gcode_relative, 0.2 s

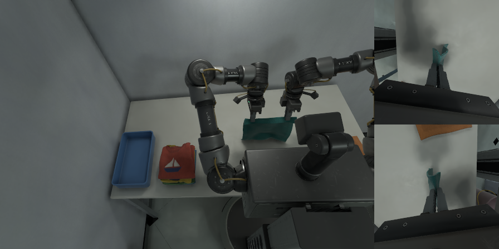R 397 -79 211, -25 0 -97, -97 1 25, 6. L 401 83 212, -25 0 -97, 97 -2 -25, 4. Base. Camera -182 278 1074, 55 13 -83, 1 -99 -14

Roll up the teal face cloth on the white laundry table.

T1 G91 G1 X17.5 Y0.0 Z-15.8 A0.0 B-0.3 C0.0 S7.2
T2 G91 G1 X17.5 Y-0.4 Z-15.7 A-0.2 B-0.4 C0.0 S1.0
